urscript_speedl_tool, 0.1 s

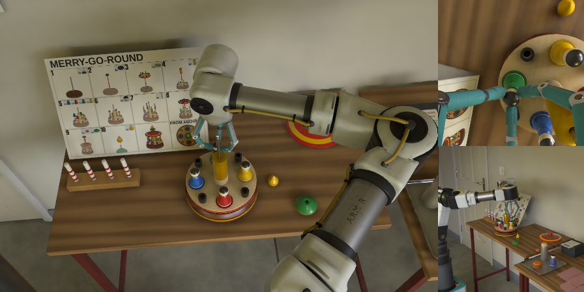R -42 853 614, -5 100 7, -21 6 -98, 18, tips 0 -14 199, 13 8 199, -14 9 199. Base. Camera 979, -4 81 58, 100 4 0

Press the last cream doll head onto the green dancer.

speedl(in_tool([-0.001, 0.005, 0.009, 0.00, 0.00, 0.00]), a=5)
rq_move(250)
set_thumb([0.000, 0.000, 0.000])
set_index([0.000, 0.000, 0.000])
set_middle([0.000, 0.000, 0.000])
set_base([0.000, 0.000, 0.00])
